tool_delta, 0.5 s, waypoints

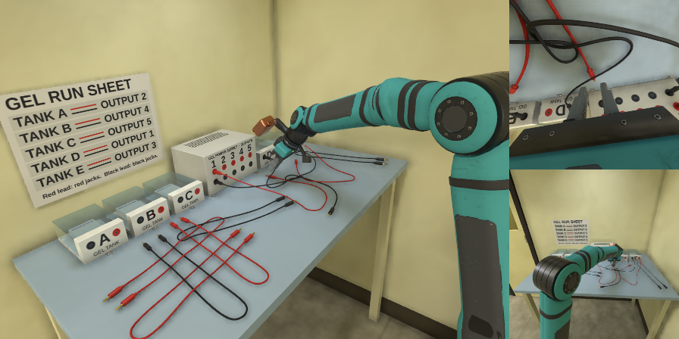R 40 453 1067, -48 81 34, -58 0 -82, 25. Camera 505, -3 40 92, 100 7 0

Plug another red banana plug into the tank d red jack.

R531498518498500496500
